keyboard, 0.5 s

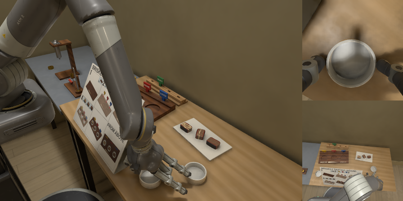R -11 614 478, 12 97 20, 93 -4 -36, 82, tips 0 -57 176, 30 124 158, 0 49 178, -30 125 157. Base. Camera 651, -1 54 84, 100 1 0

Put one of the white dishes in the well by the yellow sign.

> x21 thumb 0 8 0 index 0 -7 7 middle 0 -12 -1 ring 0 -7 6
